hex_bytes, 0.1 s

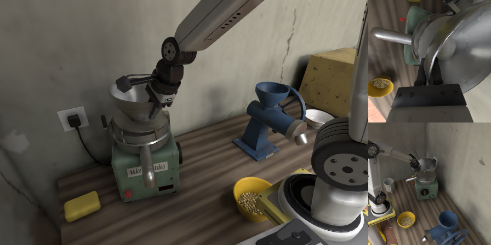R -90 262 457, -42 88 20, -53 -42 73, 11. Camera 587, 0 54 84, 100 0 0

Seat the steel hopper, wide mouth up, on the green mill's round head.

81580681E8187B47E2FE3
